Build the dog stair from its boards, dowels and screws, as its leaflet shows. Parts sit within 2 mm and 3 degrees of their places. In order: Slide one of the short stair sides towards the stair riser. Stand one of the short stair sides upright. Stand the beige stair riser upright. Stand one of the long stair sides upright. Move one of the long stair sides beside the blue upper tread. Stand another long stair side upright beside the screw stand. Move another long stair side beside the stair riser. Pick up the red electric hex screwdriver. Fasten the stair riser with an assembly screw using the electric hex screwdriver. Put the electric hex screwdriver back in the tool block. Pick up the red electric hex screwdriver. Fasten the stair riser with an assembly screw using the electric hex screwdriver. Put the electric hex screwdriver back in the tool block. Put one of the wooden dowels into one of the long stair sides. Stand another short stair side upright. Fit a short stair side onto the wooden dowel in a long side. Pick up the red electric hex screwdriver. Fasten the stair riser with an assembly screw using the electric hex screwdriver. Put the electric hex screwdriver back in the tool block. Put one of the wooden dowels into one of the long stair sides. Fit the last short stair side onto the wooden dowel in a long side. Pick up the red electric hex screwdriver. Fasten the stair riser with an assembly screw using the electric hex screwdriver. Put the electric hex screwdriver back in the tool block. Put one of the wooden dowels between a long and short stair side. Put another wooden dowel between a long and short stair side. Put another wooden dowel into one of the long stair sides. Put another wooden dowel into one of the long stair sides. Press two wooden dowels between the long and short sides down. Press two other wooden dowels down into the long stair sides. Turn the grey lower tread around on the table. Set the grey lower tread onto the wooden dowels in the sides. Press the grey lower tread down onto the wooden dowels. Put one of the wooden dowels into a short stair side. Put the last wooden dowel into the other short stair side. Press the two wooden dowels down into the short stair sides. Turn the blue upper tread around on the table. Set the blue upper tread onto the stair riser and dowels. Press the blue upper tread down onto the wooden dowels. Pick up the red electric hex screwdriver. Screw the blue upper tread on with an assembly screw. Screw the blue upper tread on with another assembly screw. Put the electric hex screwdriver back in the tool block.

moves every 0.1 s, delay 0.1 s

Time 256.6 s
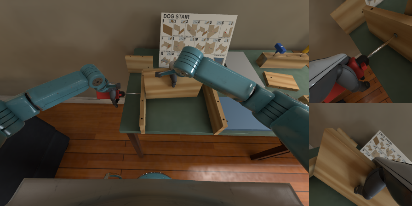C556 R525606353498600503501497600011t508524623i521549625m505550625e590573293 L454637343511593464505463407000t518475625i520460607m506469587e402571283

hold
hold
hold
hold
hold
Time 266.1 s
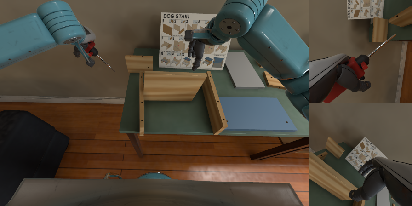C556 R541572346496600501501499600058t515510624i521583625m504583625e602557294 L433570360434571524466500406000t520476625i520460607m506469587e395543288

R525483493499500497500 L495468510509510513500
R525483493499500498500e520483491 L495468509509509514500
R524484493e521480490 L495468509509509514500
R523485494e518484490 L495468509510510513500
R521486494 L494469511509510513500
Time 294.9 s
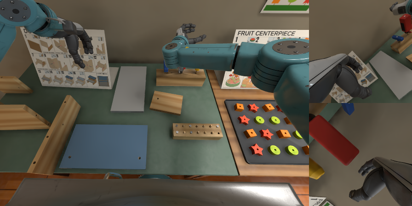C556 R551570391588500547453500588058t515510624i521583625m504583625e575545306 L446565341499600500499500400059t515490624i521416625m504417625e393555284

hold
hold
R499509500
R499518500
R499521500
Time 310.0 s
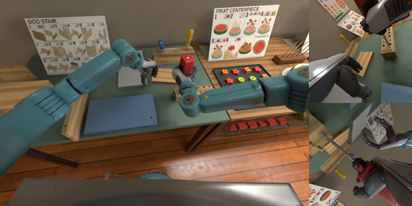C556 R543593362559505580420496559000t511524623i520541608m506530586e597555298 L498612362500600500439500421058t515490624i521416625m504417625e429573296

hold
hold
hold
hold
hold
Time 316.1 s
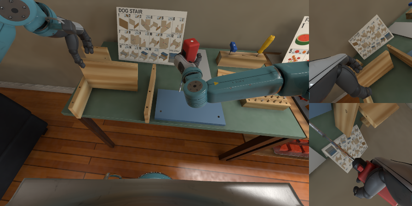C556 R543577362559504580420497560000t510524623i520540608m506530586e600546298 L447565341500600501499501400058t515490624i521416625m504417625e394556284

B494525516
B497514509
hold
hold
hold
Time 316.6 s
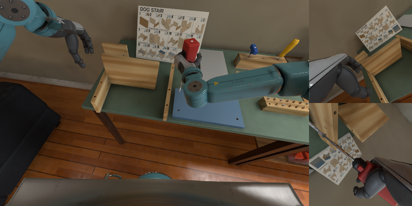C556 R543577362560504580420497560000t510524623i520540608m506530586e600546298 L447565341500600501498501400058t515490624i521416625m504417625e394556284

hold
hold
hold
hold
R509495502500504503500 L507505509500500501500
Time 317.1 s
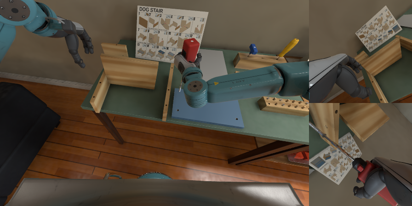C556 R543577362559504580420497559000t510524623i520540608m506530586e600546298 L447565341500600500499500400058t515490624i521416625m504417625e393556284

R519490504500508506500 L515511518500501502500
R526487506499510507500 L522516526500502502500
R527487507499511508500 L526518529501502503500
R527486507500512508500 L526519531501501503500
R527488507500512509500e506494497 L527519532501502503500
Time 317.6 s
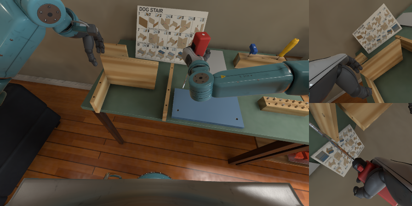C556 R553573364569510572429490569000t510524623i520540608m506530586e603545296 L454571351497600500497500400058t515490624i521416625m504417625e402558290

R524493506500511509500 L527520532501502503500
R519498506500509509500 L527520532502502503500
R512507505500507508500 L525518530502501503500
R506514504500505508500 L522516527501501503500
R499518503500503506500 L519514522501501502500
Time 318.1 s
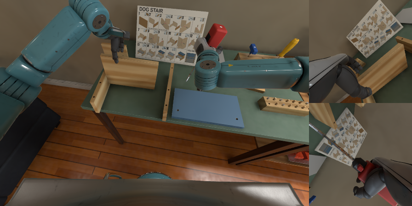C556 R564571367578521559445480581000t510524623i520540608m506530586e606545295 L468581367491600501494501400058t515490624i521416625m504417625e418559299

R495516501500501505500 L514511517501501501500
R495510500 L508506510
L503502504501501500500
hold
hold
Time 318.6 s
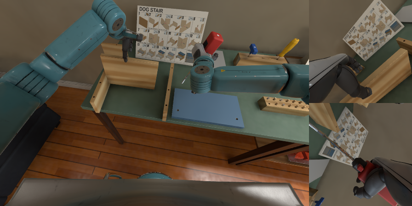C556 R563578368578526557448476582000t510524623i520540608m506530586e604549295 L474586375489599502492501400058t515490624i521416625m504417625e426559302

L499513499
L499526499
L499535500
L500536500e498514493
L500536500
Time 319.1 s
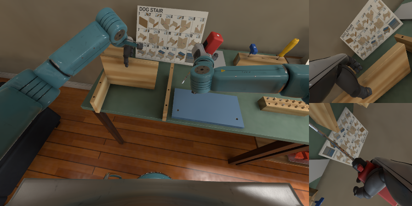C556 R563578368578526557448476582000t510524623i520540608m506530586e604549295 L474595375489599502492501400058t515490624i521416625m504417625e426563300

L499533500
L500527500
L500520499501500500500
L500513499
L500508500
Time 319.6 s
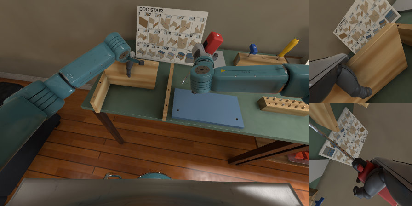C556 R563578368578526557448476582000t510524623i520540608m506530586e604549295 L474610375489599502492501400058t515490624i521416625m504417625e426570297

L500509499
L500511499
L499511499
hold
Lt500499500
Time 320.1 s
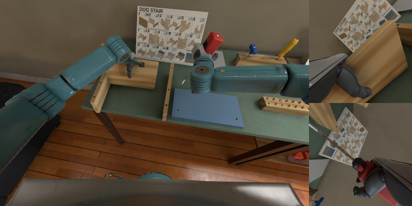C556 R563578368578526557448476582000t510524623i520540608m506530586e604549296 L474611376490599504492503400058t515490624i521416625m504417625e426570297

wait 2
Lt500501500i500505500m500505500
Lt500501500
Li500505500m500505500
Li500505500m500505500
Li500505500m500505500
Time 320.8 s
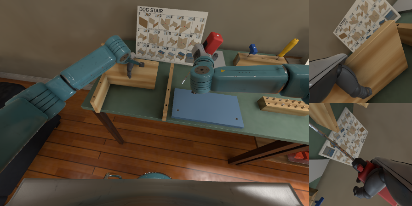C556 R563578368578526557448476582000t510524623i520540608m506530586e604549296 L474611376490599504492503400053t515490624i521422625m504422625e426570297

Li500505500m500505500
Li500505500m500505500
Li500505500m500505500
Li500505500m500505500
Li500505500m500505500
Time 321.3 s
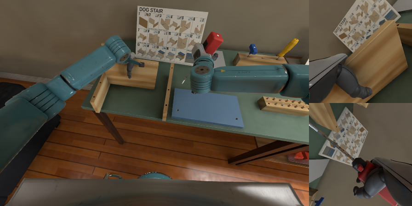C556 R563578368578526557448476582000t510524623i520540608m506530586e604549295 L474611376490599504492503400046t515491624i521430625m505430625e426570297

Li500505500m500505500
Li500505500m500505500
Li500505500m500505500
Li500505500m500505500
Li500505500m500505500
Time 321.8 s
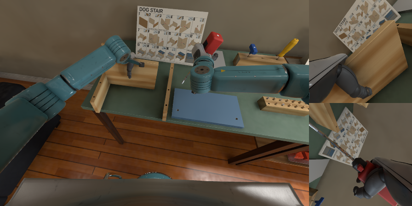C556 R563578368578526557448476582000t510524623i520540608m506530586e604549295 L474611376490599504492503400038t515491624i521437626m505438625e426570297

Li500506500m500505500
Li500506500m500505500
Li500506500m500505500
Li500506500m500505500
Lt500495500m499503500
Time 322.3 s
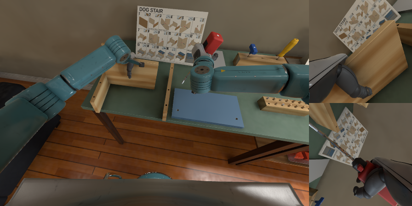C556 R563578368578526557448476582000t510524623i520540608m506530586e604549295 L474611376490599504492503400029t515491624i521446626m505446625e426570297

Lt501483499i500507496m500502498
Lt502465493i499518490m500507495
Lt504454484i498527482m501514491
Li498528481m501514491
Lt505458481i498532481m501518491
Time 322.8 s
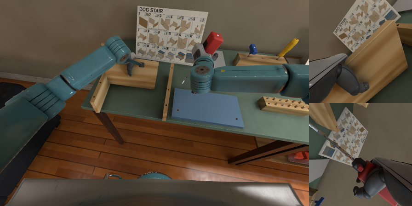C556 R563578368578526557448476582000t510524623i520540608m506530586e604549295 L474611376490599504492503400012t515476623i520450624m504449623e426570297

Li497533481
hold
Li496533479
hold
hold
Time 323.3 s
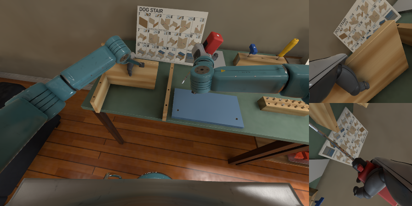C556 R563578368578526557448476582000t510524623i520540608m506530586e604549295 L474611376490599505492504400011t516477624i521451625m505451624e426570297

L497507498498501499500
L496502498498503497500
L495498499498503496500
L494494500499503495500
L495490502499504494500
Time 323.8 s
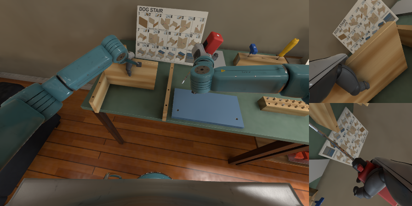C556 R563578368578526557448476582000t510524623i520540608m506530586e604549295 L473610375493600504488503401011t516477624i521451625m505451624e424570296

L498489502499504495500
L505490501499503496500
L513492498500503496500t502456480
L518494497
L520495496
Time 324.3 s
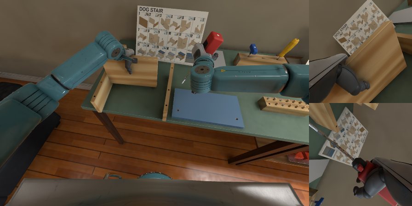C556 R563578368578526557448476582000t510524623i520540608m506530586e604549295 L477607375502600504483505402011t517478624i521451625m505452624e423570296

L521496496499500501500
L521498496e513497506
L518498496e511497505
L514499497e509499503
L509498498e506499501
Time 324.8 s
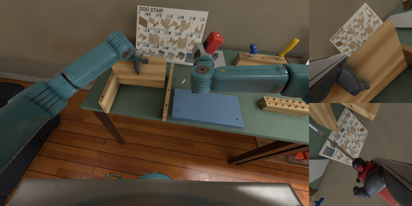C556 R563578368578526557448476582000t510524623i520540608m506530586e604549295 L486607374501600504483504402011t516478624i521451625m505452625e429570298

Le503499501
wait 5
L499499499
hold
hold
hold
L501498499
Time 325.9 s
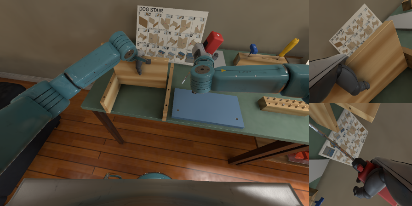C556 R563578368578526557448476582000t510524623i520540608m506530586e604549295 L487607373501600504483504402011t516478624i521451625m505451625e429570298

L502498498
L504498497t501456480i496532480
L505498497
hold
hold
hold
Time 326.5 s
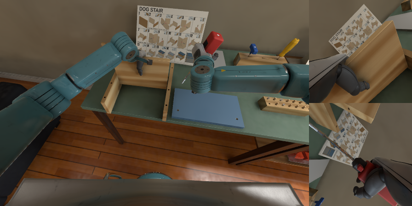C556 R563578368578526557448476582000t510524623i520540608m506530586e604549295 L489607373501600504483504402011t516478624i521452625m505451625e430570298

hold
hold
L500497499
hold
hold
L500498499499500501500
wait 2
L500498500
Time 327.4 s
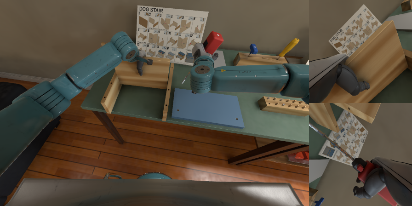C556 R563578368578526557448476582000t510524623i520540608m506530586e604549295 L489607372501600504483504402011t516478624i521451625m505451625e430570298

L500498501499501501500
L500498501499502501500
L501498502499502501500
L501497502499502501500
hold
L500498500
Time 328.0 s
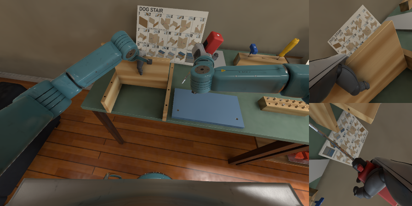C556 R563578368578526557448476582000t510524623i520540608m506530586e604549295 L489606373501600503480503402011t516478624i521451625m505451625e430569298

L500498500499501500500
hold
hold
hold
L500498499
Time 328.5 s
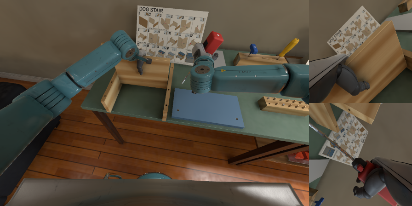C556 R563578368578526557448476582000t510524623i520540608m506530586e604549295 L489606374501600503479503402011t516478624i521451625m505451625e430569298

hold
hold
L500498499
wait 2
R498505500501501504500
R495511500501501508500 Lt500456480i496531480
R494515500501501510500e495508501
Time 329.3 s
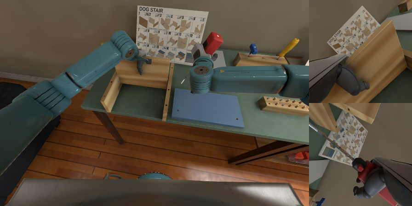C556 R563580368577529557450473582000t510524623i520540608m506530586e603551295 L489606373501600503479504402011t516478624i521451625m505451625e430570298

R494514500501501510500e496507500
R494513500501500509500e496508500
R495510500501500508500e497507499
R498505500
hold
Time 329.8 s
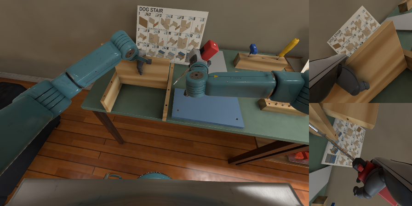C556 R560587368573538557455465582000t510523623i520540608m506530586e601555295 L489607373501600503479503402011t516478624i521451625m505451625e430570298

hold
hold
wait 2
R500499499
hold
hold
